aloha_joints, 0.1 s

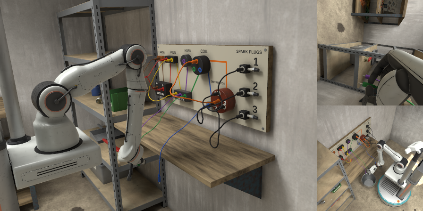R joints -2 65 126 97 81 79, 488 218 639, 75 34 -57, -41 91 0, 0, tips 24 50 154, 26 76 156, 10 62 91, -14 58 81, -31 59 73. Torso joints 513. Base. Camera -118 -1049 1315, 49 83 -26, 85 -52 -7
[-0.036, 1.132, 2.202, 1.687, 1.417, 1.370, 0.00, 0.024, 0.050, 0.154, 0.026, 0.076, 0.156, 0.010, 0.062, 0.091, -0.014, 0.058, 0.081, -0.031, 0.059, 0.073, 0.513, 0.000, 0.000, 0.000]

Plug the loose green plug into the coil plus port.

[-0.033, 1.116, 2.221, 1.684, 1.417, 1.367, 0.00, 0.028, 0.076, 0.140, 0.031, 0.053, 0.142, 0.010, 0.063, 0.089, -0.015, 0.059, 0.080, -0.030, 0.059, 0.073, 0.513, 0.000, 0.000, -0.001]
